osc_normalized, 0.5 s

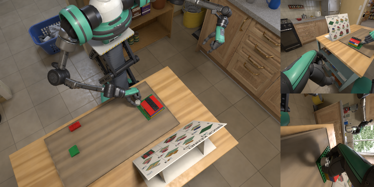R 424 -149 937, 57 11 -82, -20 98 -1, 15, tips 15 26 124, 16 66 125, 7 45 63, -11 42 56, -22 41 51. L 477 373 1060, -28 -50 -82, -87 49 0, 38, tips 15 -10 124, 15 -84 125, 6 -43 74, -10 -40 66, -21 -39 59. Base. Camera 892 -485 2014, -40 31 -86, 66 75 -4

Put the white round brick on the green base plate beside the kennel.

[0.027, -0.003, -0.029, 0.014, 0.006, -0.020, 0.99, 0.000, 0.000, 0.000, 0.000, 0.000, 0.000, 0.000, 0.000, 0.000, 0.000, 0.000, 0.000, 0.000, 0.000, 0.000, 0.000, 0.000, 0.000, 0.000, 0.000, 0.000, 0.20, 0.000, 0.000, 0.000, 0.000, 0.000, 0.000, 0.000, 0.000, 0.000, 0.000, 0.000, 0.000, 0.000, 0.000, 0.000, 0.000, 0.000, 0.000]
